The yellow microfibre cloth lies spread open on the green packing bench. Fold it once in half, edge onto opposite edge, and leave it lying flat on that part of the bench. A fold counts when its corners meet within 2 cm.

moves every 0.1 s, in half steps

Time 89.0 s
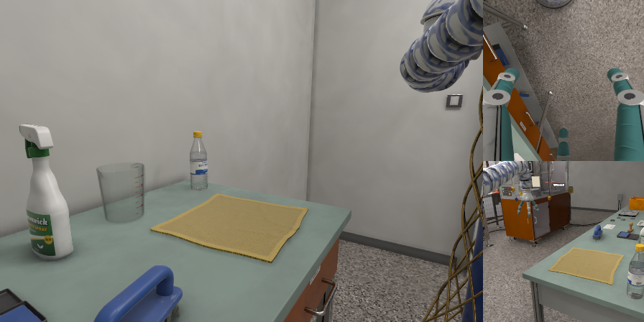C511 R593533312500600500521500402142t500418647i571541647m429541647e609458376

R501498502t500501500i499500500m501500500
R493498505498502501500t500512500i490494500m510494500
R480500514498504501500
R463502524497508502500t500511499i491495499m509495499
R447504532494512502500t500507499i491495499m509495499
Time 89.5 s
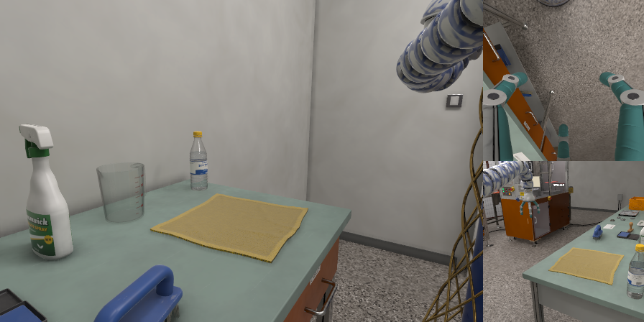C511 R588533314499600499518499402122t500431647i560534647m440534647e606459378

R437504539494516502500t500506500i490495500m510495500
R427506546492518503500t500505500i490494500m510494500
R427508549495520503500t500506500i489494500m511494500
R425508550495522503500t500507500i490494500m510494500
R428506551494524502500t500508500i490494500m510494500
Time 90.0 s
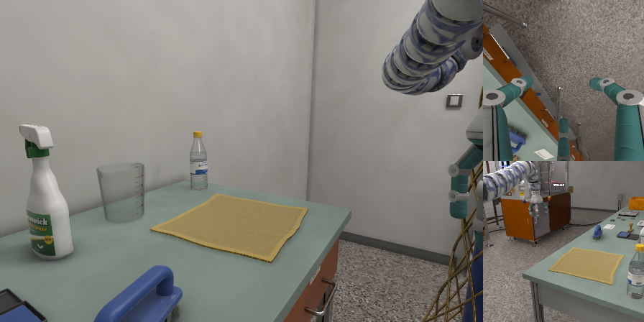C511 R572535324497600495503495400092t500441647i545526647m455526647e596464390

R425506553494524502500t500508500i490494500m510494500
R426506552496524501500t500508500i490494500m510494500
R432506550497524502500t500509500i490494500m510494500
R434508552498526501500t500510500i490494500m510494500
R433510554498526501500t500512500i495497500m505497500
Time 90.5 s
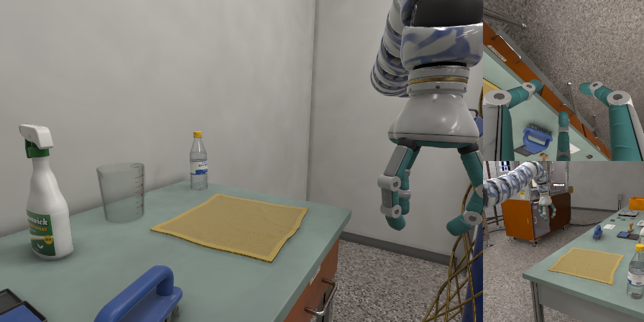C511 R557536334494600492486492401064t500453647i532518647m468518647e587468401

R432512556500526500500t500512500i496497500m504497500
R432510556500526500500t500512500i497498500m503498500
R434510556499526498500t500502500i495497499m505497499
R434510559499528498500t500508497i485492495m515492495
R432512560500528497500t500503499i497498499m503498499
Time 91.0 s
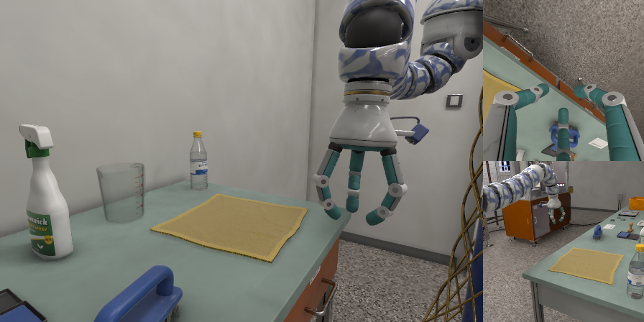C511 R540539348494600493464491407037t500468645i521512644m479512644e578473409

R434514559502526499500t500512497i489494496m511494496
R435518560503526498500t500498501i505503502m495503502
R439520560503524498500t500499501i506504502m494504502
R439520560504524495500t500496502
R439522560504522495500e443436538
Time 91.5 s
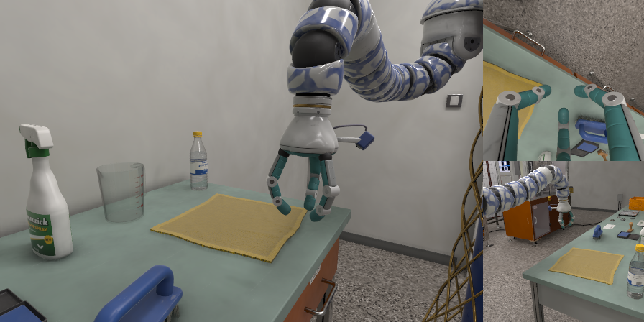C511 R526544362496600496446494416042t500469646i525515646m475515646e570476416

R443522558504522495500t500500501
R443524562505522497500
R444524564504520495500
R461522545502512496500
R471518535503508498500
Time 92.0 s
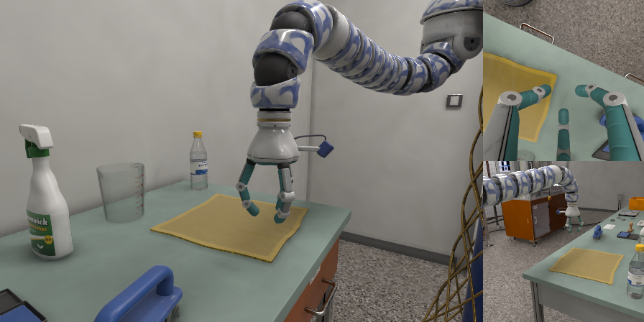C511 R515549372499600499436499423044t500470647i526515646m474515646e560468422

R480514524502506499500
R485508518
R494504509500504500500
hold
hold
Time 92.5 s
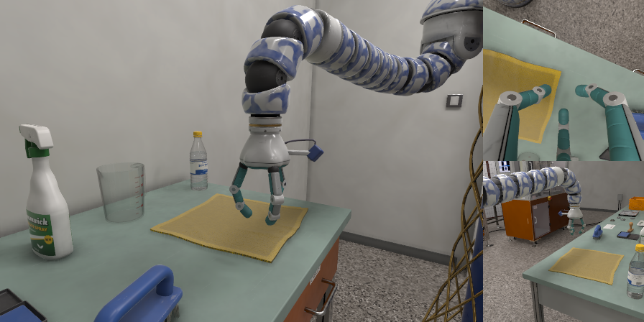C511 R512551376500600500434500425044t500470647i526515646m474515646e558469423

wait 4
R504496499
hold
hold
hold
R503514508
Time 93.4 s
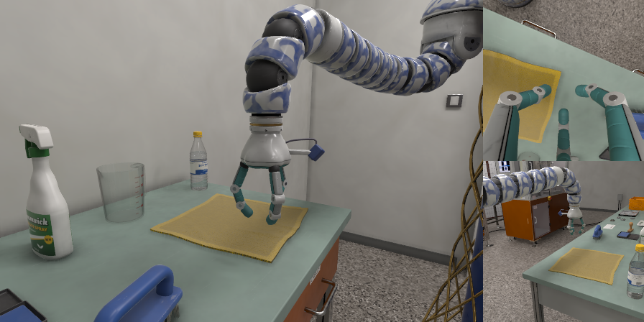C511 R512551376500600500434500425044t500470647i526515646m474515646e558469423

R506530515
R508548526
R511556529
R511560526
R509562523
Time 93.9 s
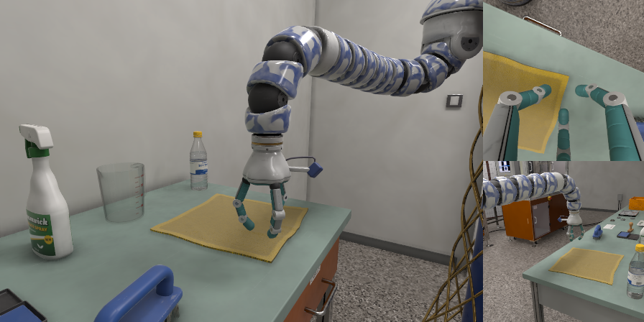C511 R513561381500600500434500425044t500470647i526515646m474515646e558475428

R509560516
R506558513
R503550508
R502542503
R503530500
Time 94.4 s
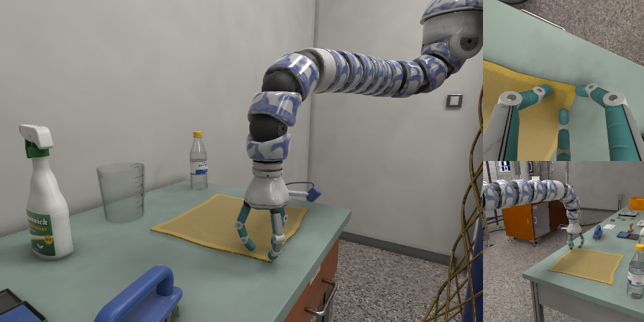C511 R514573384500600500433500425044t500470647i526515646m474515646e558481429

R504522499
hold
R503512498i501500501m499500501
Rm499499501
hold
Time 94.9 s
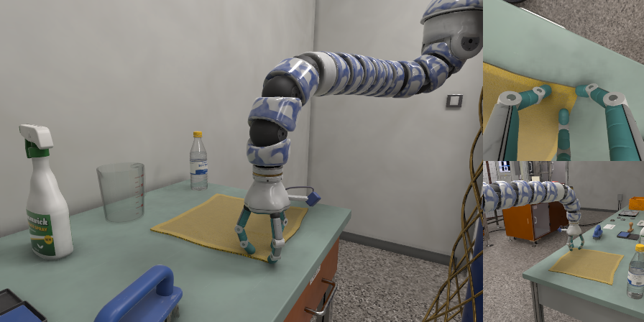C511 R514575384500600500433500425044t500470646i525515646m474515646e557483429

hold
R502504503t500504501i497498501m503498501
R502498506
R500498510t500505500i496498500m504498500
R501498509t500506500i495497500m504497500
R500500510t500506500i495497500m504497500
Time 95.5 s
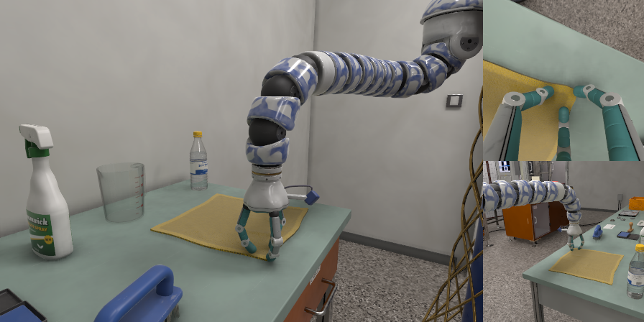C511 R514575385500600500434500425034t500475647i522513647m478513646e557482430

R500500510t500505500m504497500
R499500508t500505500i496497500m504497500
R499500508t500505500i495497500m504497500
Rt500505500m504497500
Rt500505500i495497500m504497500
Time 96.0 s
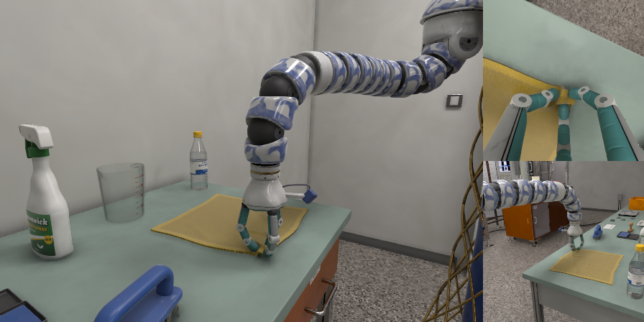C511 R513575387500600500434500425019t500484647i515509647m484510646e557481432

Rt500505500i495497500m504497500
R503500500t500505500i495497500m504497500
Rt500505500i495497500m504497500
Rt500505500i495497500m505497500
Rt500506499i494496499m505497499
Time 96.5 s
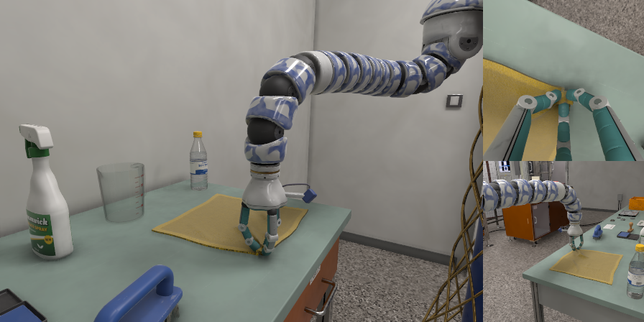C511 R513574387500600500434500425009t500489648i510506648m488507648e557481432

Rt500501499i493496499m506496499
Rt500503498i496497498m503497498
Rt500509496i490494494m509494495e500516497
Rt500514493i484491489m515491490e504528499
Rt500517492i480489487m519489488e508540504
R503500498t500516492e511552505
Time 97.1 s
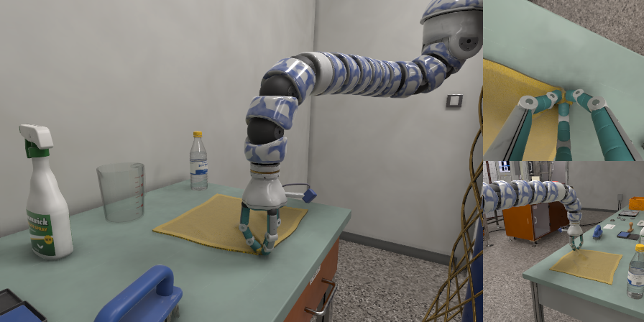C511 R513574387500600500434500425006t500490647i509506648m490506647e557483433

Re511554502
R502500499e510544498
Re508538494
Re513538494
R504502499e510534490
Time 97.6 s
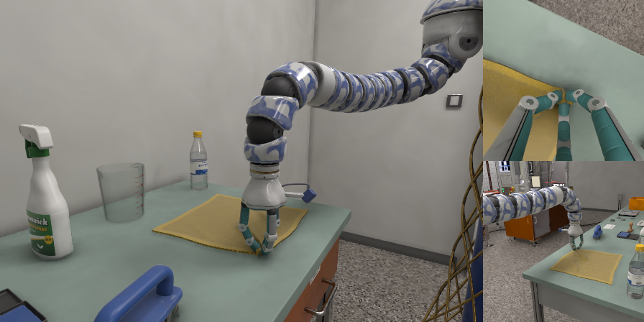C511 R513574387500600499434500425005t500491647i509506648m490507647e560493433

Re512532489
Re511530488
Re512530486
Re512528486
Re511526485
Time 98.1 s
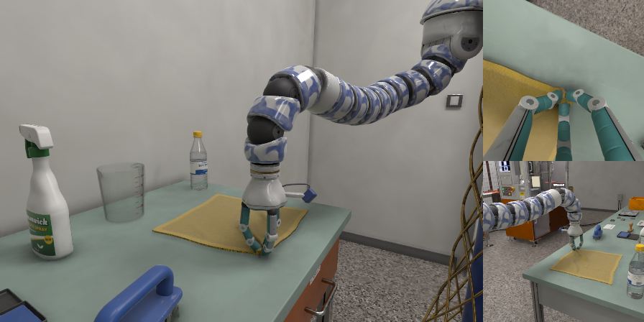C511 R513574387500600499434500425005t500491647i509506648m490507647e563500430

Re507522485
Re510522486
R504502499e508520487
Re506518488
Re505518487
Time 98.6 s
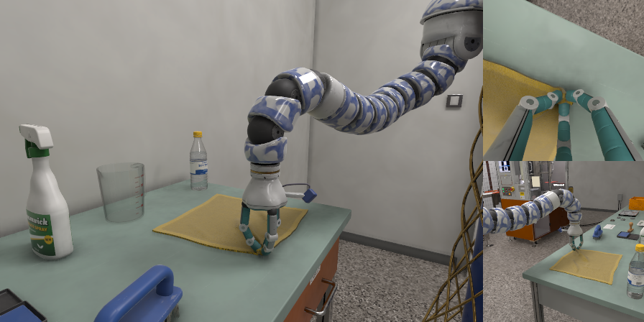C511 R513574387500600499434500425005t500491647i509506648m490507647e565505428

hold
Re505514489
hold
Re502514489
hold
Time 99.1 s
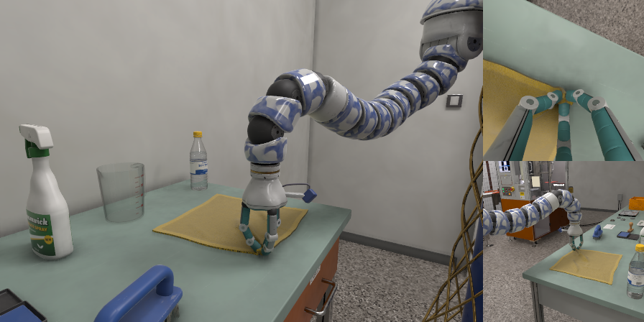C511 R513574387500600500434500425005t500491647i509506648m490507647e566508426

Re504512492
hold
Re501512492
R502502499
hold
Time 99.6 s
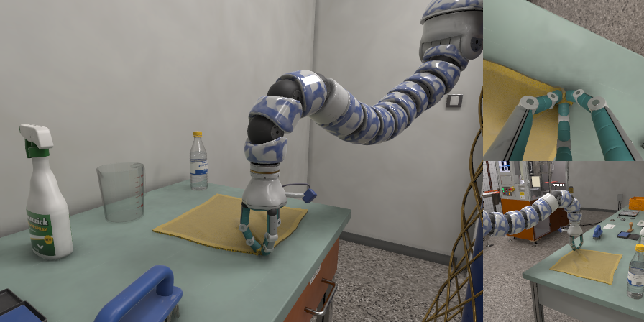C511 R513574387500600500434500425005t500491647i509506648m490507647e567510424

hold
Re499506496
R503500500
hold
R503502500
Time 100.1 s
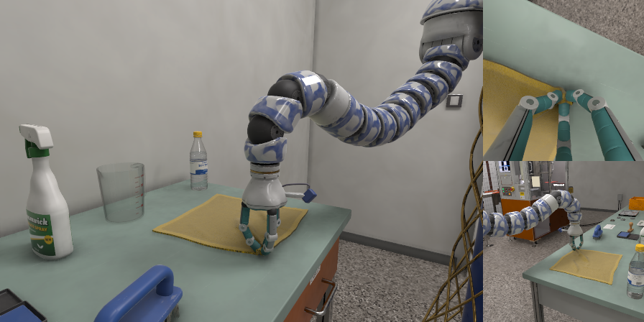C511 R513574387500600500433500425005t500491647i509506648m490507647e567511424

hold
hold
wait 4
Re503500490
hold
hold
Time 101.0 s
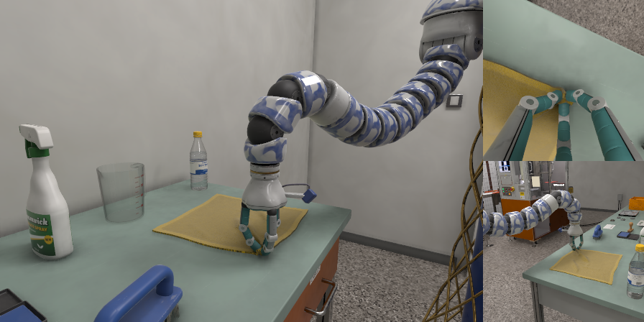C511 R513575387500600500434500425005t500491647i509506648m490507647e567511423

R503500498
Re505492494
R503502500
hold
Re506488491
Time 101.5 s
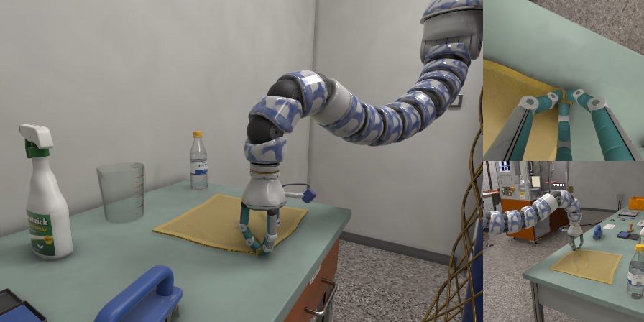C511 R513574387500600500434500425005t500491647i509506648m490507647e568510423

R503500500
hold
R503502498e508486490
Re506484488
R507492503
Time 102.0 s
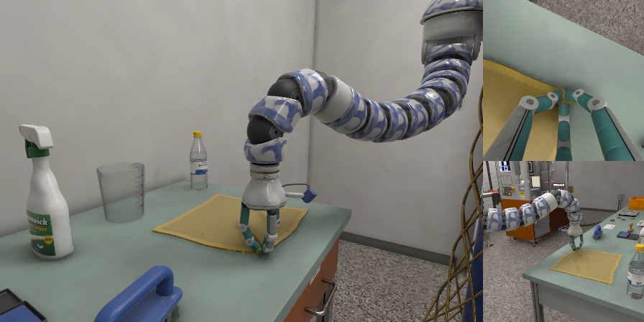C511 R513574387500600500434500425005t500491647i509506648m490507647e569507421

R511474512500502503500e512500516
R516458523496506505500e515504536
R518450529492512510500e521504551
R520450532491516511500e524496559
R520448532490520510500e525490570
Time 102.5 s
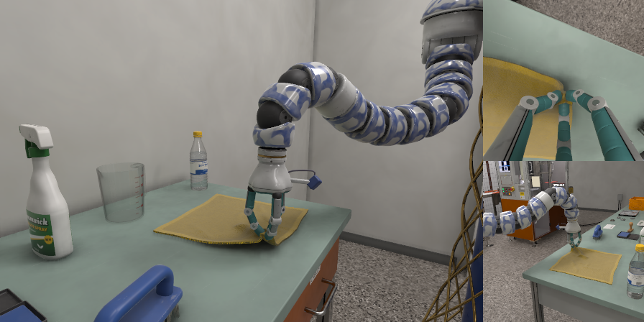C511 R516567391495600496429493429005t500491647i509506648m490507647e573508430

R521450537488524511500e521494588
R523448540485526513500
R525450546482530515500
R529454551479532515500
R531462551476534512500
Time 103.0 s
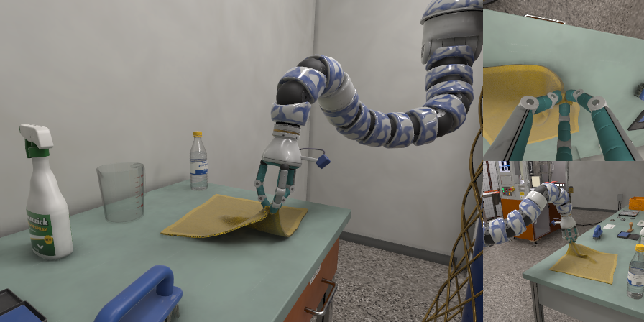C511 R520556401481597487418477447005t500491647i509506648m491507647e576507455

R533470550475534510500
R531478551474534508500
R530484553474534508500
R529492555471536508500
R531496554470536506500
